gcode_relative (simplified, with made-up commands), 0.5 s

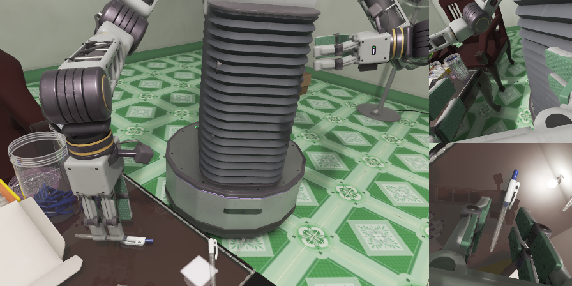R 695 -334 45, 0 9 -100, 100 -10 -1, 37. L 397 79 280, -36 -90 -26, -93 38 -2, 112. Camera 1089 -210 440, -86 9 -51, 6 100 7

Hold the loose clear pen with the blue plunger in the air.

T1 G91 G1 X1.6 Y-12.2 Z-23.5 A-1.6 B0.4 C-0.1 S37.4
